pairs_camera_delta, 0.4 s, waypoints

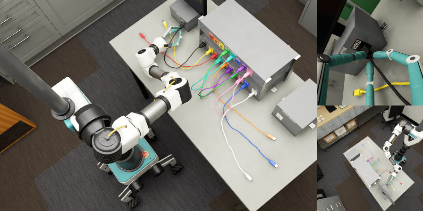R 109 -425 1659, 62 -61 48, -3 60 80, 16, tips 0 -15 199, 12 7 199, -12 7 199. Base. Camera 1428, -15 -36 -92

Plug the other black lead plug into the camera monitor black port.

position x=+1 y=+0 z=+0 rotation rx=+0.0 ry=+0.1 rz=+0.1 grip=-12 thumb thumb_x=+0 thumb_y=+5 thumb_z=-1 index index_x=-6 index_y=-4 index_z=-1 middle middle_x=+6 middle_y=-4 middle_z=-2 | base forward=+0 left=+0 turn_left=+0.0
